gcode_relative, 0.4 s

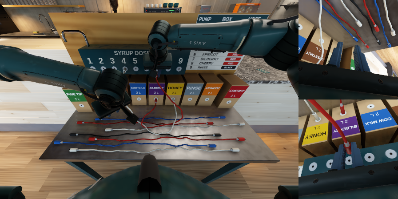R 570 -34 1067, 50 -1 -87, 0 100 -1, 14. L 386 150 996, 39 31 -87, -64 76 -2, 26. Base. Head 0 41. Camera 113 0 1303, 75 0 -66, 0 -100 0

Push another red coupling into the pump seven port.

T1 G91 G1 X28.0 Y-9.0 Z4.9 A0.0 B-0.5 C0.0 S0.0
